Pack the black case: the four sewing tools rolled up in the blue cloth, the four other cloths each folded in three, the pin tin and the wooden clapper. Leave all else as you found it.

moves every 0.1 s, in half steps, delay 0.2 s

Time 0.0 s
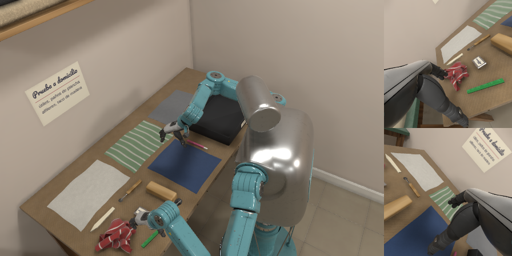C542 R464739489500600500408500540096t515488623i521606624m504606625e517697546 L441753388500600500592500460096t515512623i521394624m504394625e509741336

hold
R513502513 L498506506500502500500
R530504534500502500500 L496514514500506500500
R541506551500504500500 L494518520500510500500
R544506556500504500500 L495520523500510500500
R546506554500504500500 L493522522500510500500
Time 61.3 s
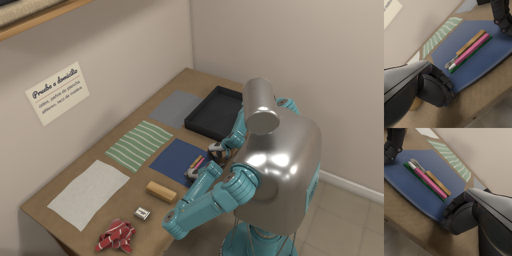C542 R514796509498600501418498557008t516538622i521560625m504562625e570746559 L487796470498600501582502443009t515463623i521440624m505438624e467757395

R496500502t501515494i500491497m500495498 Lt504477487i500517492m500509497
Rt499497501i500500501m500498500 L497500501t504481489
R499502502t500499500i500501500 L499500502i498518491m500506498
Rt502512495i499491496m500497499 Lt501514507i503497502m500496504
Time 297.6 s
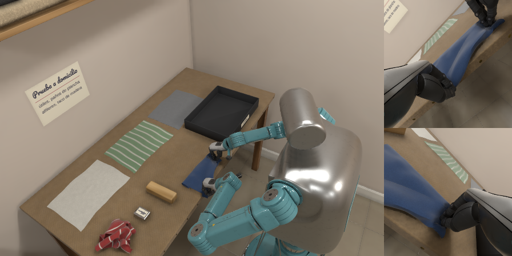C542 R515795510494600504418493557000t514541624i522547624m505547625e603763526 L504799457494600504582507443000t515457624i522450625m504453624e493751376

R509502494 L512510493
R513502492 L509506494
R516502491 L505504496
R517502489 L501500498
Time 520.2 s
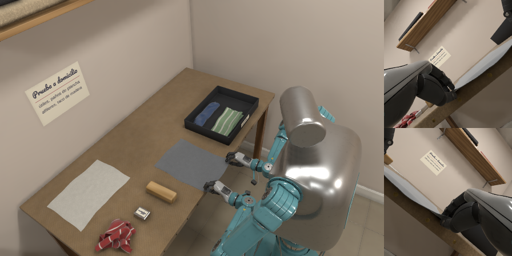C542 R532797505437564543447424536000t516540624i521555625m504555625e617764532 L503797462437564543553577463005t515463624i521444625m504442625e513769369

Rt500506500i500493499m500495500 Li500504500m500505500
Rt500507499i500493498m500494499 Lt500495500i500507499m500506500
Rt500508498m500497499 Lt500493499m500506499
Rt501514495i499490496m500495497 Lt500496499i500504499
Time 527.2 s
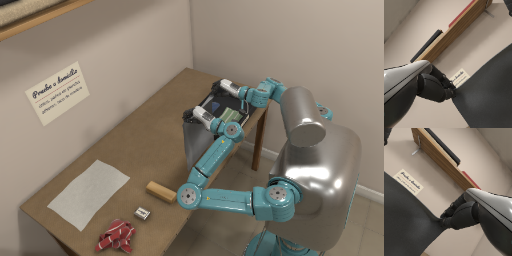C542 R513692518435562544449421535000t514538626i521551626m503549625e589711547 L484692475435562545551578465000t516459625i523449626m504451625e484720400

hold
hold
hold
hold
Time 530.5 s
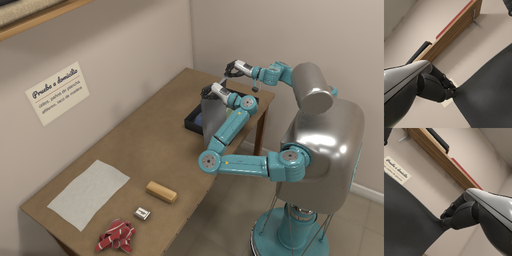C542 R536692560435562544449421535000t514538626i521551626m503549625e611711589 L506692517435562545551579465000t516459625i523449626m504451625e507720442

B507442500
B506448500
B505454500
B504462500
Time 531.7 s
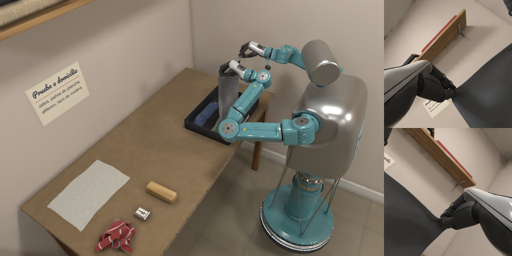C542 R558692602435562544449421535000t514538626i521551626m503549625e634711631 L529692559435562544551579465000t516459625i523449626m504451625e529720484

hold
hold
R505508496498500499500 L505506496498500499500
R510514492498500496500 L510514492498500496500
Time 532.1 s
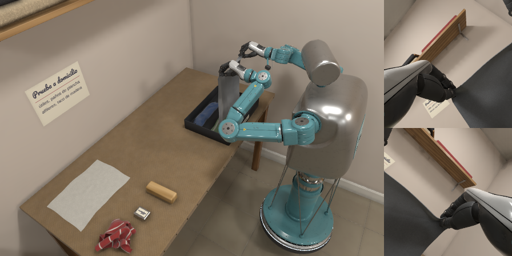C542 R558692602435562544449421535000t514538626i521551626m503549625e634711631 L529692559435562544551579465000t516459625i523449626m504451625e529720484

R514520490497500493500 L514520490497500493500
R515522488496500492500 L515522488496500492500
R516526487496500492500 L516526487496500492500
R516526487496500492500 L516528487494500491500
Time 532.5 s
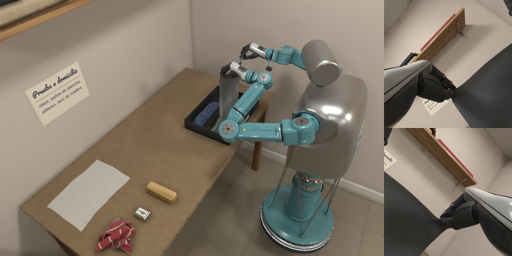C542 R560694601436564543447423536000t514538626i521551626m503549625e634712631 L530694558437564544553577464000t516459625i523449626m504451625e529721484

R516530487494502491500 L515528488494500491500
R514530490492502490500 L514528490494500491500
R510530492492500490500 L510528492494500491500e497496493
R506528494495500489500 L506528494492500490500e492480483
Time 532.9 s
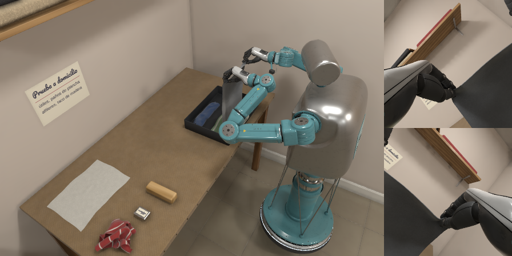C542 R564700598440569541443428539000t514538626i521551626m503549625e633714630 L534700555441569541557572461000t516459625i523449626m504451625e530724485

R500528500493500488500 L500528500491500489500e493484486
R494528506492500487500 L493528503492500487500
R486532510490500486500 L487530508491500484500
R481532514490500486500 L481532514491500484500
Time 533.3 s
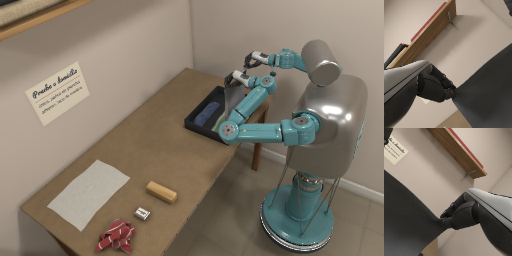C542 R565707596446575538438434543000t514538626i521551626m503549625e632717630 L535707554446575537562566457000t516459625i523449626m504451625e529722482

R477534516489500483500e506508502 L477534516489500483500
R472534520488500482500 L473534518488500482500
R468534522488500482500 L467534521488500482500
R466536523488500482500 L465536524488500482500
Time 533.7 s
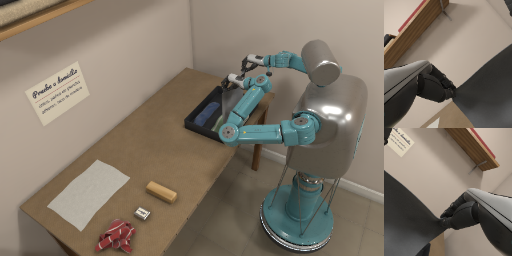C542 R562714599455583532431445547000t514538626i521551626m503549625e633719630 L532714556455583532569555453000t515459625i523449626m504451625e530725482

R462536525486500481500 L462536525486500481500
R461536527486500481500 L462536525487500480500
R461534527486500481500 L461536527487500480500
R461534527486500481500 L461534527488500482500
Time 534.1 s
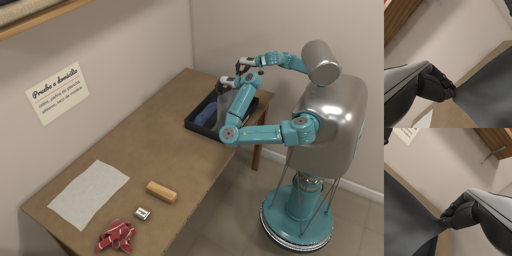C542 R555722604467591523425460552000t514538626i521551626m503549625e632722629 L525722561467592523575540448000t515459625i523449626m504451625e531727483

R461532527488500482500 L461532527488500482500
R462532525489500483500 L461530527489500483500
R465528524489500483500 L465528524489500483500
R466526523490498486500 L466526523491500484500e502488516
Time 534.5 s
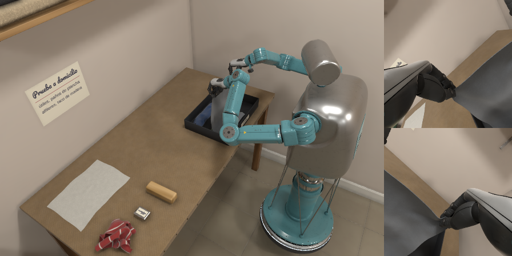C542 R547729609480597513420476556000t514538626i521551626m503549625e629723627 L518729566480597513580524445000t515459625i523449626m504451625e532728486

R470524521492500487500 L470524521492500487500t501485495
R475522517492500490500 L473522516492500490500
R478518514494500491500 L480518513494500491500
R485512512494500494500 L485512512496500492500
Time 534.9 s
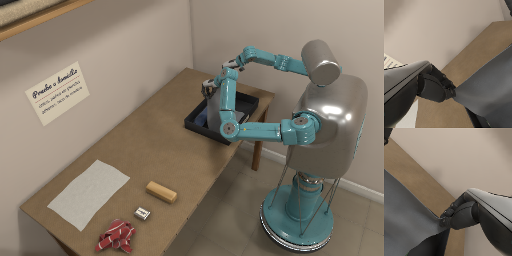C542 R540735614492599506418490557000t514538626i521551626m503549625e625722624 L511735571492600506582510444000t515458625i523449626m504451625e532726490

R493506507498500496500 L491508506
hold
hold
hold
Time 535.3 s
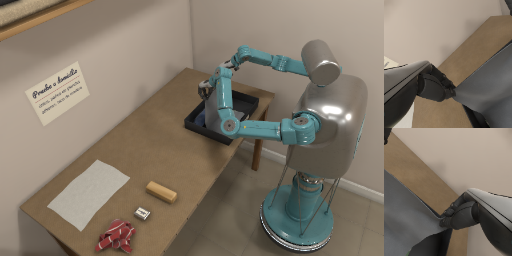C542 R537738616497600502418496557000t514538626i521551626m503549625e622721622 L508738573497600502582503443000t515458625i523449626m504450625e533724493

hold
hold
hold
hold
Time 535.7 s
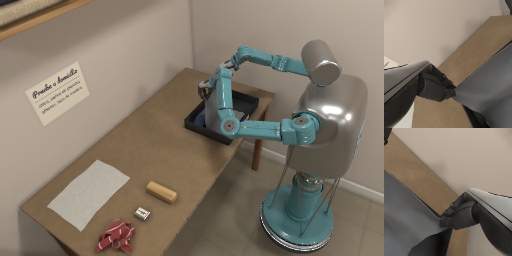C542 R537738616497600502418496557000t514538626i521551626m503549625e622721622 L507738573497600502582504443000t515458625i523449626m504450625e533725493

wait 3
R507502493498500499500e506496506 L508500496
R515502488 L517500489498500499500
R523500484499500497500 L523500484498500496500
R527500482498500496500 L527500482
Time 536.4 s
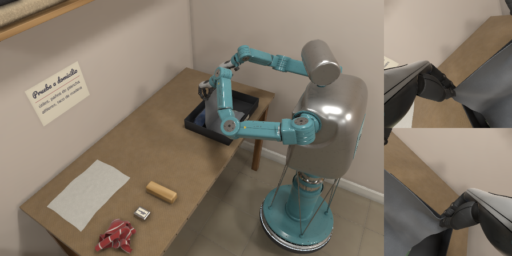C542 R538738615497600502418497557000t514538626i521551626m503549625e623721622 L508738573497600502582504443000t515458625i523449626m504450625e533725493

R527502482 L527502482498500496500
R527504482498500496500 L527504482
R525506483498500496500 L525506483498500496500
R524508485498500496500 L524508482496500495500
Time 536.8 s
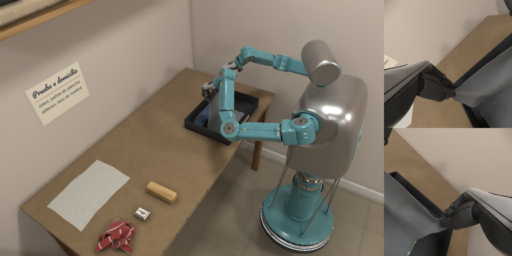C542 R543739612499600501418498557000t514538626i521551626m503549625e625722624 L513738569499600501582501443000t515458625i523449626m504450625e533727491

R524514485496500495500 L523512484
R524518482496500495500 L523518484496500495500
R524524482496500495500 L524524482496500495500e495504482
R525528483497500493500 L525526483496500495500e492496476
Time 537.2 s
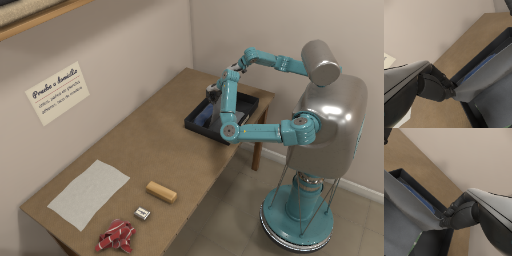C542 R548740608501600499418502557000t514538626i521551626m503549625e627724625 L519740565501600499582498443000t515458625i523449626m504450625e533729489

R524530485497500493500 L524528485496500495500e492494476
R523530484496500495500 L524530485496500495500e494496477
R523532484496500495500 L523532484496500495500e496504481
R522532486496500495500 L522532486497500493500
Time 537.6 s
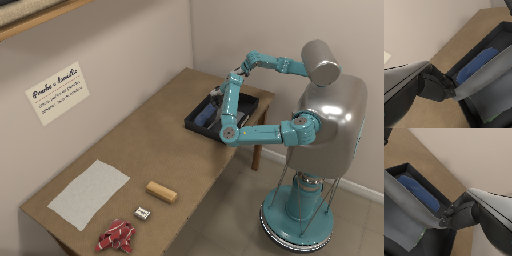C542 R554746604505600497418506557000t514538626i521551626m503549625e629727625 L524746561505600496582494443000t515458625i523449626m504450625e531729485

R520532487496500495500 L519532486497500493500
R518530488496500495500 L518530488496500495500
R515526488498500496500 L517526489498500496500
R514524490498500496500 L516522491498500496500
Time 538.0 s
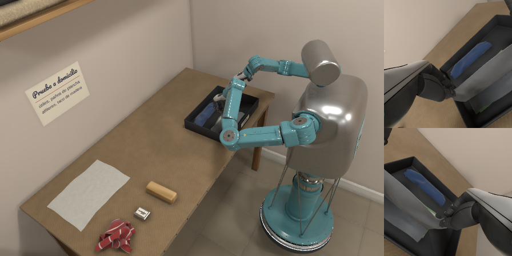C542 R558753601508599494418510557000t514538626i521551626m503549625e632732626 L529752558509599494582490444000t515458625i523449626m504450625e531732481

R513518492 L513520492
R509514494499500497500 L510516492
R505508496 L505508496498500499500
L501502498
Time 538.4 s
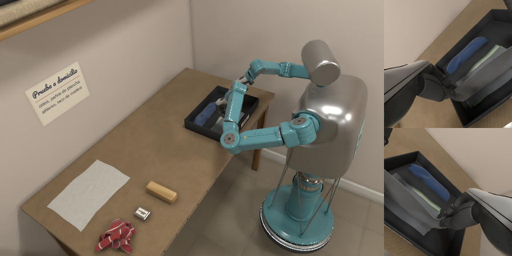C542 R562758599511599492418513556000t514538626i521551626m503549625e633735625 L532757556511599493582487444000t515458625i523449626m504450625e532735480

hold
hold
hold
hold
L498500499
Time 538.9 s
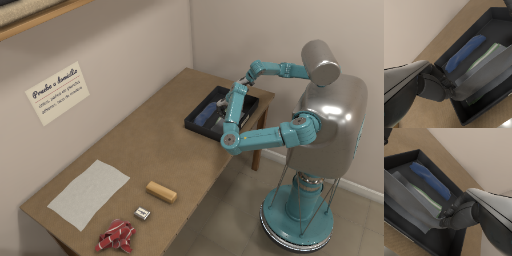C542 R562759598512599492419514556000t514538626i521551626m503549625e634735625 L533759555511599492582486444000t515458625i523449626m504450625e532735479

hold
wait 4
R512512493 L509510494
R520524487 L518520488
R529532481 L525528483
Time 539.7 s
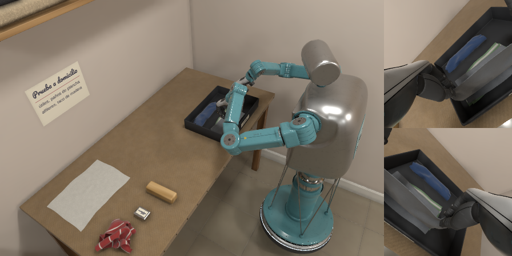C542 R562759598512599492419514556000t514538626i521551626m503549625e634735625 L533759555511599492582486444000t515458625i523449626m504450625e532735479

R530534479 L528530483
R527534482 L524530485
R518530488 L517528489
R504524498497500498500 L502522497499500497500
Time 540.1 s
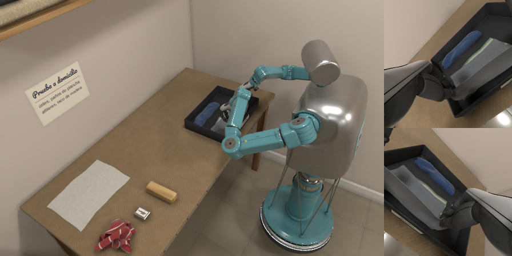C542 R568766594511599492419514556000t514538626i521551626m503549625e637740625 L538765552511599492582486444000t515458625i523449626m504450625e533739476

R491518506496500495500 L489518505497500493500
R480514513494500491500e491492499 L478514514494500491500
R473512518493500488500 L471512522492502490500
R471510522492500487500 L468512522492500487500
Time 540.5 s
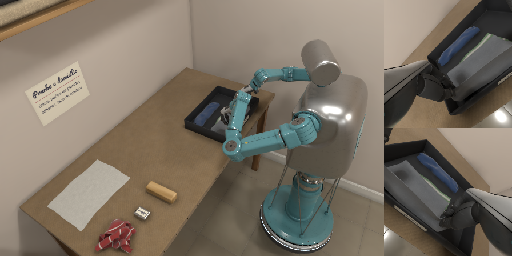C542 R568770594514599490419517556000t514538626i521551626m503549625e639742625 L538769551514599490581483444000t515458625i523449626m504450625e534742475

R470512521491500489500 L470514521492500487500
R471514519491500489500 L471516519492500487500
R475518517493500488500 L473518518493500488500
R475520517493500488500 L473522518493500488500
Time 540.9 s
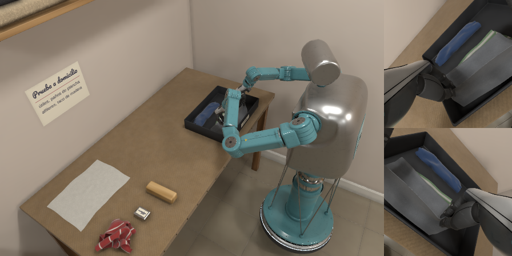C542 R563773598523596484421528555000t514538626i521551626m503549625e635740624 L532772556523596484579472445000t515458625i523449626m504450625e534740479

R475524517492500487500 L473524518492500487500
R473526518492500487500 L471526519492500487500
R473526518492500487500 L472528520492500487500
R473526518492500487500 L473528518492500487500
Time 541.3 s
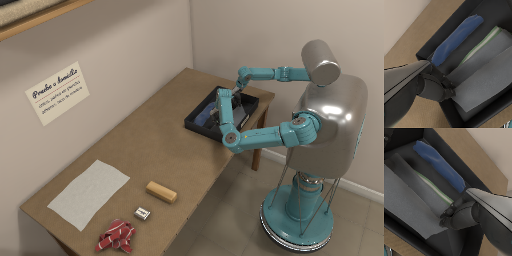C542 R558777601532592478424539553000t514538626i521551626m503549625e630739621 L526777560532592478576461447000t515458625i523449626m504450625e535739485

R476528518491500489500 L473528518491500489500
R477528516491500489500 L475528517492500490500
R477524516492500490500 L477526516492500490500
R478522512494500491500 L478524514494500491500
